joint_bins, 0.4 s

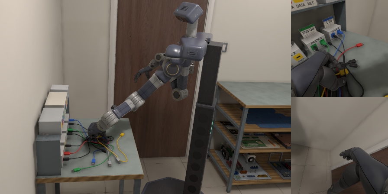R joints 27 5 -3 128 14 -98 -17, 390 -279 134, 0 0 -100, 100 0 0, 96, tips 15 -12 123, 21 106 124, 4 106 125, -13 107 122, -28 104 102. L joints 16 41 73 74 3 -108 -68, 407 427 25, -1 -48 -88, -100 4 0, 16, tips 15 -25 124, 15 -69 126, 6 -44 74, -10 -40 66, -21 -39 59. Torso joints 660. Base. Camera -224 1760 834, 26 -90 -36, -95 -30 8

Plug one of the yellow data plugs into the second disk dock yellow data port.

128 128 128 128 128 128 128 255 128 128 128 128 128 128 128 128 128 128 128 128 128 128 128 106 118 139 150 134 142 137 28 128 128 128 129 128 128 128 128 129 128 128 129 128 128 128 128 128 128 128
